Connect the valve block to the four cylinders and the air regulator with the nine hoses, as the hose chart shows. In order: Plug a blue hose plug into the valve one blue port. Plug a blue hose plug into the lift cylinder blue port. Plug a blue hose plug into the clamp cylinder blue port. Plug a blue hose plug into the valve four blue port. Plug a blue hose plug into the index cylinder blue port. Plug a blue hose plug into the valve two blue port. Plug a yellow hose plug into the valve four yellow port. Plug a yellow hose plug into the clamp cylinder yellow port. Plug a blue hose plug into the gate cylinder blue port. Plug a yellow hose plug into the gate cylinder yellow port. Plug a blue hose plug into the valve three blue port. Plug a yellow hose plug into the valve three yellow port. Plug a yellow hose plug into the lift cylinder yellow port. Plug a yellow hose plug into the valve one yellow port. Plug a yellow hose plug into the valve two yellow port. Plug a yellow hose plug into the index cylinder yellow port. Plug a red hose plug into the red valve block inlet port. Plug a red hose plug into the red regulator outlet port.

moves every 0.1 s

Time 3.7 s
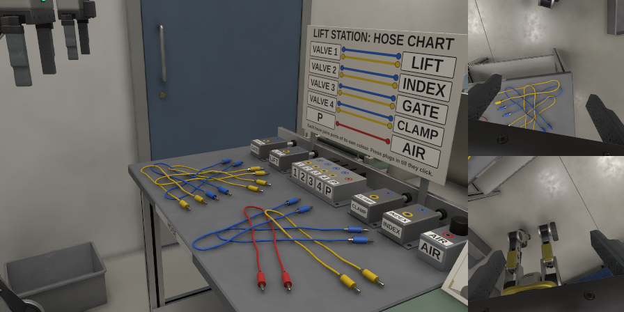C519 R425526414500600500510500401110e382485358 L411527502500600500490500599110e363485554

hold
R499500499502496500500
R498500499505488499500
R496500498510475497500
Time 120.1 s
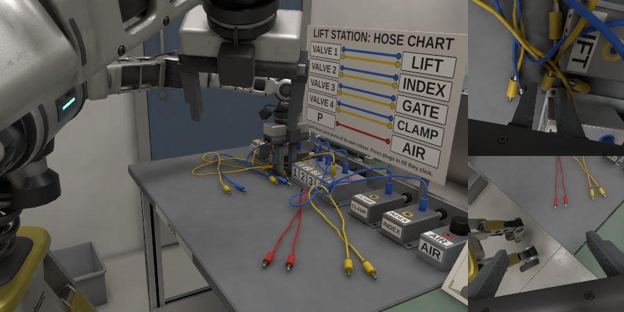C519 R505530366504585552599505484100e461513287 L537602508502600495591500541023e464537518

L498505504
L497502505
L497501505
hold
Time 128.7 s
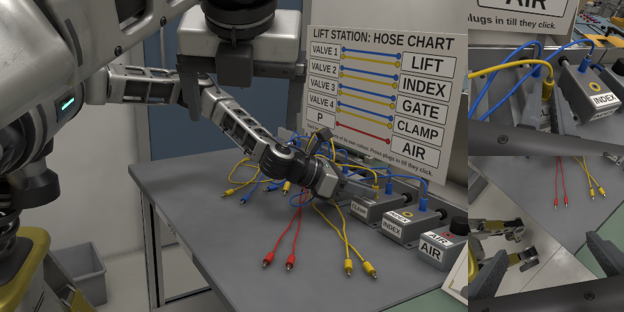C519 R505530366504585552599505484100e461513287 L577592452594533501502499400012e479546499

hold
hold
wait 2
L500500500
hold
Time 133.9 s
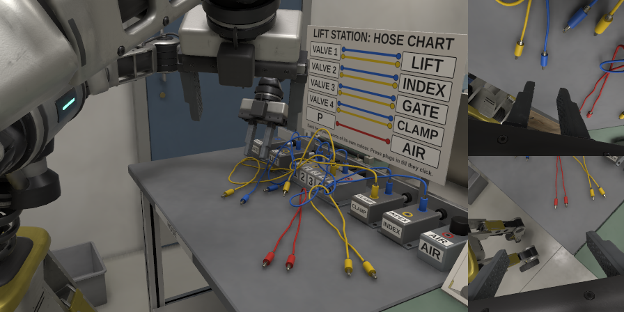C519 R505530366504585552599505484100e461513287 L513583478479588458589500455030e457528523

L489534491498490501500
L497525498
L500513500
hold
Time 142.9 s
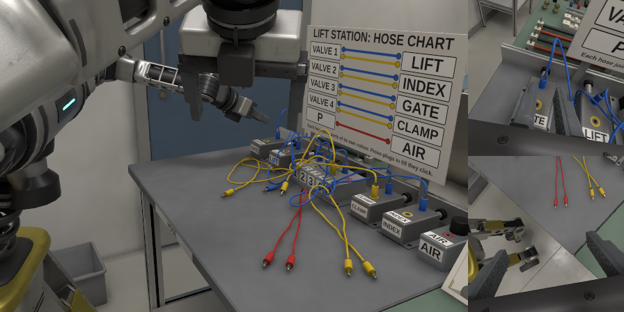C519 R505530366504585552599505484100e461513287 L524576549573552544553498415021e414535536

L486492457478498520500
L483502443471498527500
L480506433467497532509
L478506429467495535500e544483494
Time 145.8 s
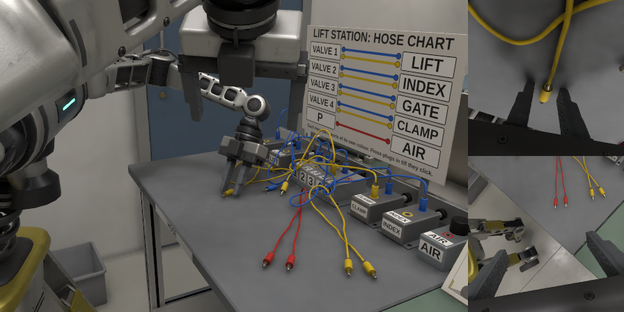C519 R505530366504585552599505484100e461513287 L500606481469588463578500437030e452537527

hold
hold
hold
hold
hold
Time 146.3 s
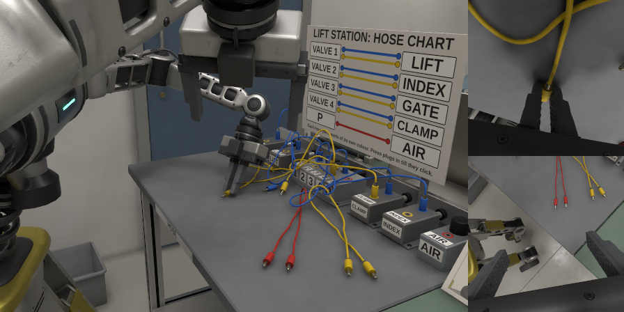C519 R505530366504585552599505484100e461513287 L500605481469587463578500437012e452537527

L500494500
L500485500
L500473500500500499500
L501464501501500498500
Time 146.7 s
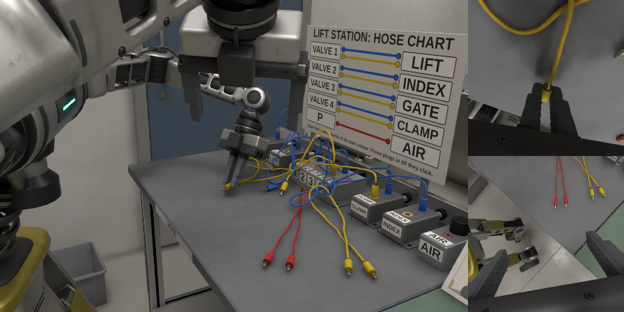C519 R505530366504585552599505484100e461513287 L500599481470588463578500437012e451535527

L503460507504501492500
L506461517509503484500
L512466537516504476500e471484511
L519472556521505469500e461489513
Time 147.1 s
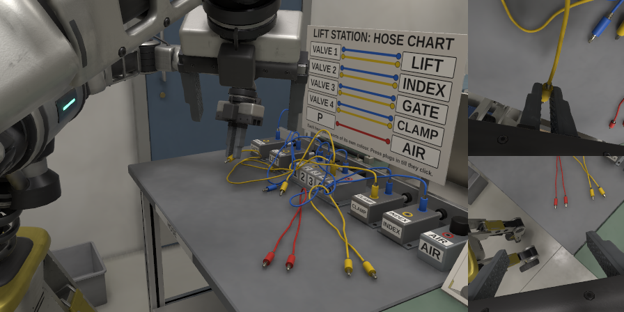C519 R505530366504585552599505484100e461513287 L503583490490597476574491434012e442528531

L522483568524506467500
L523492573527506467500
L523497576529506468500
L523497576530505468500
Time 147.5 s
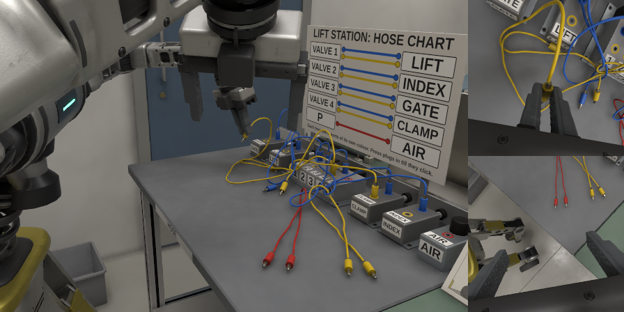C519 R505530366504585552599505484100e461513287 L512578520536592512562486423012e424531536

L522497575531504469500
L520498572531503472500
L516503559526502478500
L511509543519502484500
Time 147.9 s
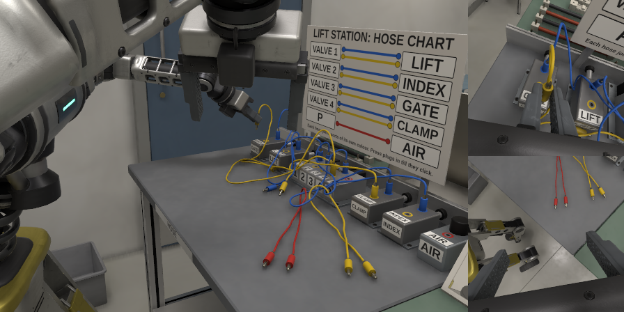C519 R505530366504585552599505484100e461513287 L521577549568559543555497416012e412535536

L506514524510501491500
L502517509504501497500
L503516500
L506514497500500500500
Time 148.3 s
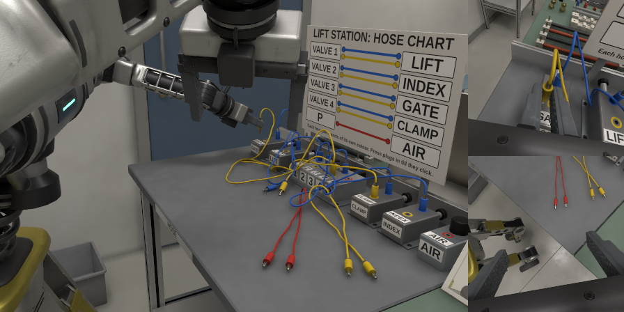C519 R505530366504585552599505484100e461513287 L523583555574549547553501415012e413536536

L508510495
L510504495
L509501496
L507500496
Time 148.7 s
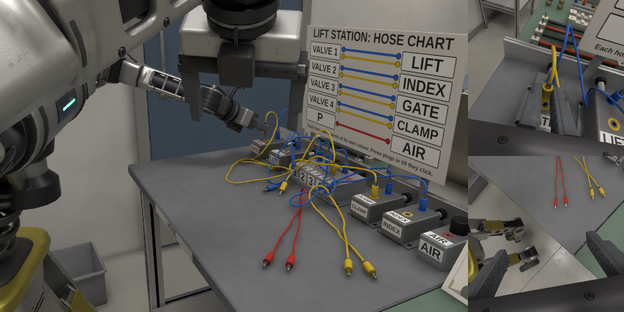C519 R505530366504585552599505484100e461513287 L526585553573549547553501415012e418536536

hold
hold
hold
L500501501
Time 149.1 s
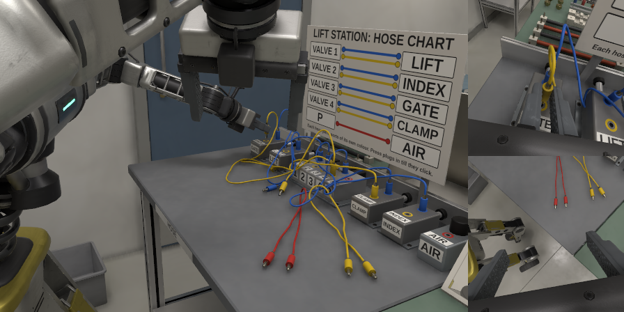C519 R505530366504585552599505484100e461513287 L527585553573549547553501415012e419536536

L501503500
L501505500
L500506500
L500506500
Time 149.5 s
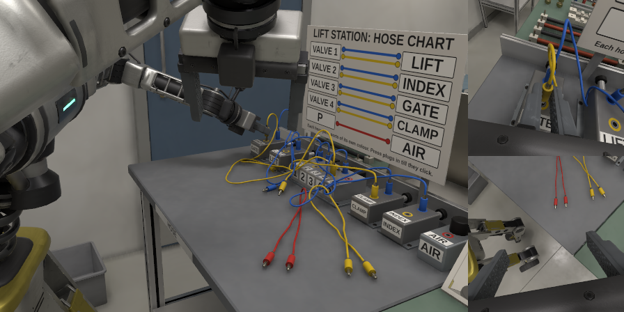C519 R505530366504585552599505484100e461513287 L527587553573549547553501415012e419536536

L500505500
L500506500
L500508500499500500500
L500510500
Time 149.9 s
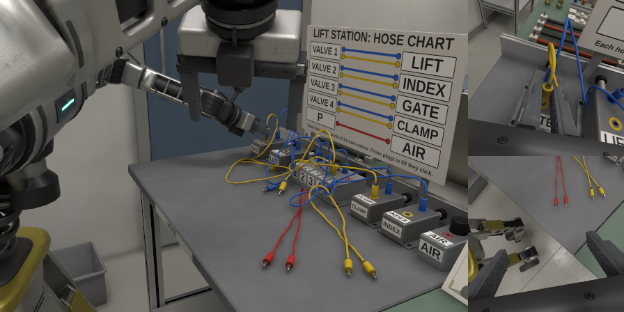C519 R505530366504585552599505484100e461513287 L527588553574548547553500415012e420537536

L500513500e505499501
L500512500499500502500e506498501
L500510500
L499512500498500503500
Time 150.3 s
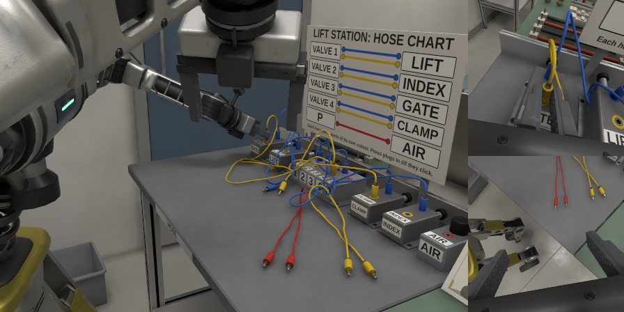C519 R505530366504585552599505484100e461513287 L527590553574548547553500415012e421536536

L499514500
L499516500
L499518500498500504500
L498520500
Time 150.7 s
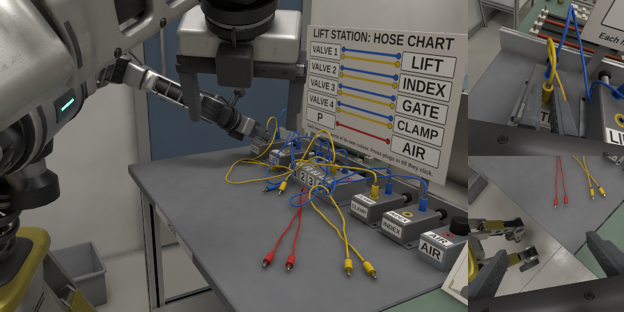C519 R505530366504585552599505484100e461513287 L527591553574549547554501416012e421536536

L498518499497500504500
L501502501500500500500
hold
L501502501499500501500
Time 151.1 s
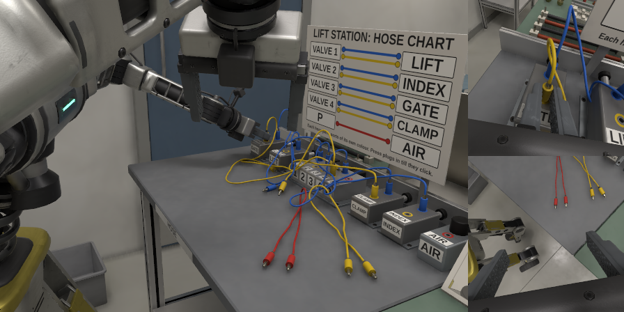C519 R505530366504585552599505484100e461513287 L527591553574548547554500416012e421537536

hold
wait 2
L500501500500500500500
hold
hold
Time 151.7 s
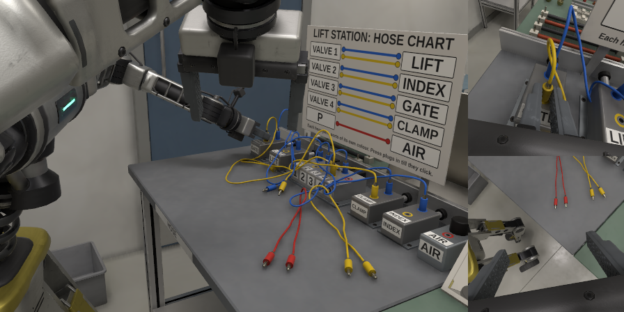C519 R505530366504585552599505484100e461513287 L527591553574548547554500416012e421536536

hold
L500500500500500500500
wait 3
L500500500500500500510
L500500500500500500509
hold
